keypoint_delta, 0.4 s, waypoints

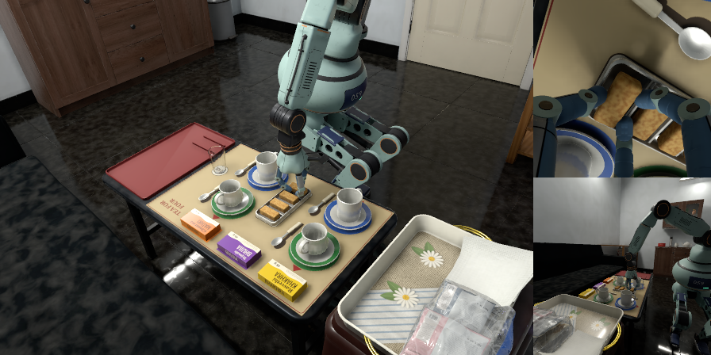R 27 777 934, 6 100 6, -66 8 -75, 29, tips 0 -25 147, 17 12 145, -17 13 146. Base. Camera 1240, -5 62 79, 100 8 0

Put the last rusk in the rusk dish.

R500501500497500497503500503t500499500i501500500m499500500 B500500500
